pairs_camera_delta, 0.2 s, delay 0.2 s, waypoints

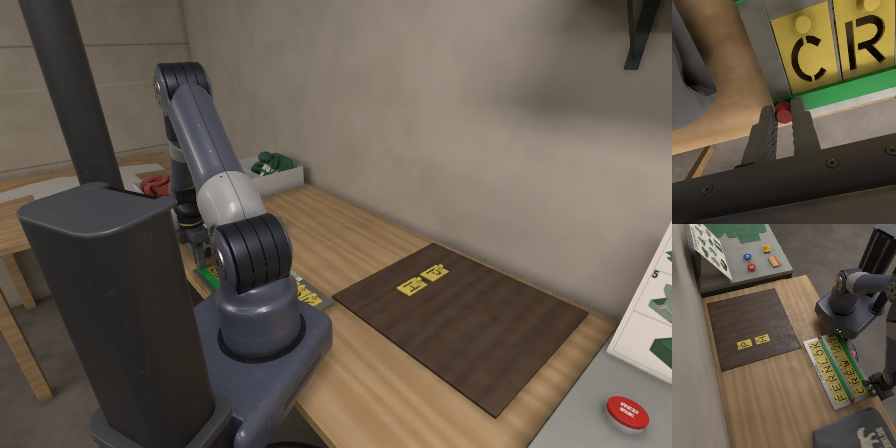R -402 110 1103, 2 90 44, 64 33 -69, 17. Base. Camera 625, -1 -89 -45

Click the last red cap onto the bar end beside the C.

position x=+1 y=+11 z=+4 rotation rx=-0.1 ry=+0.1 rz=+0.3 grip=-8 | base forward=+0 left=+0 turn_left=+0.0
